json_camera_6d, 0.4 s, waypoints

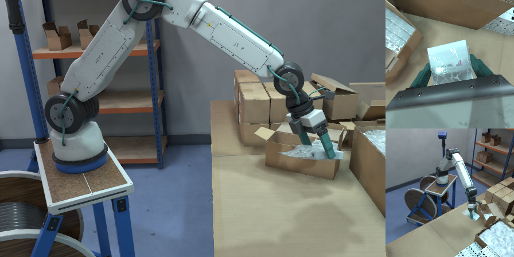R 352 62 1023, 44 87 22, 28 10 -95, 88. Camera 608, -4 -93 -38
{"arm": {"position": [0.352, 0.062, 1.023], "rotation": [0.852, -0.484, 0.200, 0.282, 0.102, -0.954], "gripper": 0.088}}

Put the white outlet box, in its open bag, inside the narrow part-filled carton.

{"arm": {"position": [0.345, 0.016, 1.082], "rotation": [0.804, -0.365, 0.470, 0.520, 0.047, -0.853], "gripper": 0.085}}
